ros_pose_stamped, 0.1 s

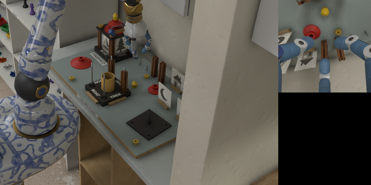R 518 49 192, 14 -2 -99, 72 68 9, 35, tips 0 -26 146, 22 13 146, -22 13 146. Base. Camera -397 -1144 1173, 49 62 -62, 81 -58 5
pose: {position: {x: 0.5180, y: 0.0489, z: 0.1920}, orientation: {x: 0.397, y: 0.915, z: 0.020, w: 0.066}}
gripper: {position: 0.0354}
thumb: {thumb_x: 0.0000, thumb_y: -0.0261, thumb_z: 0.1463}
index: {index_x: 0.0218, index_y: 0.0125, index_z: 0.1460}
middle: {middle_x: -0.0224, middle_y: 0.0130, middle_z: 0.1464}
base: {forward: 0.0000, left: 0.0000, turn_left: 0.000}

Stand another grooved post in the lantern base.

pose: {position: {x: 0.5769, y: 0.0592, z: 0.1839}, orientation: {x: 0.314, y: 0.941, z: 0.049, w: 0.119}}
gripper: {position: 0.0356}
thumb: {thumb_x: 0.0000, thumb_y: -0.0262, thumb_z: 0.1463}
index: {index_x: 0.0213, index_y: 0.0118, index_z: 0.1460}
middle: {middle_x: -0.0228, middle_y: 0.0124, middle_z: 0.1464}
